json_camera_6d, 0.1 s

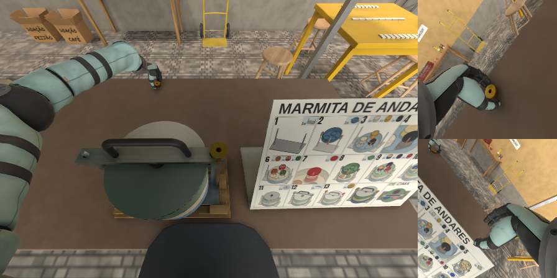R 413 -106 175, 0 51 86, -17 -85 50, 42, tips 13 12 105, 17 66 105, 3 67 105. L -236 -254 635, 0 50 86, -18 85 -49, 42, tips 13 -12 104, 18 -67 105, 3 -67 105. Base. Head 0 43. Camera 435, 0 -50 -86
{"right": {"position": [0.413, -0.106, 0.175], "rotation": [-0.986, 0.142, -0.089, -0.168, -0.849, 0.501], "gripper": 0.042, "thumb": [0.013, 0.012, 0.105], "index": [0.017, 0.066, 0.105], "middle": [0.003, 0.067, 0.105]}, "left": {"position": [-0.236, -0.254, 0.635], "rotation": [0.984, 0.152, -0.089, -0.177, 0.851, -0.494], "gripper": 0.042, "thumb": [0.013, -0.012, 0.104], "index": [0.018, -0.067, 0.105], "middle": [0.003, -0.067, 0.105]}, "base": [0.000, 0.000, 0.000], "head": [0.000, 0.750]}

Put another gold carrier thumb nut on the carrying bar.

{"right": {"position": [0.413, -0.106, 0.175], "rotation": [-0.986, 0.142, -0.089, -0.168, -0.849, 0.501], "gripper": 0.042, "thumb": [0.013, 0.011, 0.105], "index": [0.017, 0.066, 0.105], "middle": [0.003, 0.067, 0.105]}, "left": {"position": [-0.235, -0.253, 0.636], "rotation": [0.984, 0.152, -0.089, -0.176, 0.852, -0.493], "gripper": 0.042, "thumb": [0.013, -0.012, 0.105], "index": [0.018, -0.067, 0.105], "middle": [0.003, -0.067, 0.105]}, "base": [0.000, 0.000, 0.000], "head": [0.001, 0.750]}
